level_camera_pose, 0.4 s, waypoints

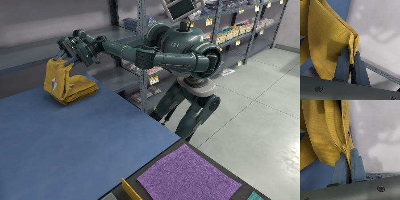R -497 418 1005, -43 38 -82, -26 -92 -30, 6. L -412 415 925, -80 37 -48, -27 -92 -27, 7. Base. Camera 1416, 0 56 83, 100 0 0
R376604501457538418474408470006 L397604481420537452473408473007 B500500500

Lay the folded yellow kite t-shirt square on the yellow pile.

R379608504457537418475407472005 L400607484420536451475407474000
